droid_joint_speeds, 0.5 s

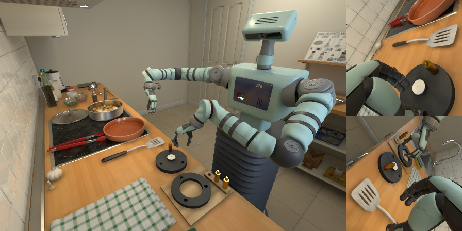R joints 36 81 -23 102 131 -76 -43, 474 -341 1070, 31 -5 -95, 17 99 0, 44, tips 12 11 104, 18 68 105, 4 67 105. L joints 66 23 -57 103 69 -96 76, 460 -64 1003, 0 0 -100, -82 57 0, 35, tips 12 -16 104, 18 -63 106, 4 -63 105. Torso joints 305. Base. Camera 839 404 1437, -52 -74 -44, -82 58 -1

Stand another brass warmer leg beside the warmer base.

[0.00, 0.00, 0.00, 0.00, 0.00, 0.00, 0.00, 0.46, 0.000, 0.000, 0.000, 0.000, 0.000, 0.000, 0.000, 0.000, 0.000, -0.31, 0.65, 0.17, 0.57, 0.13, 0.10, -0.14, 0.56, 0.000, 0.000, 0.000, 0.000, 0.000, 0.000, 0.000, 0.000, 0.000, 0.000, 0.000, 0.000, 0.000]
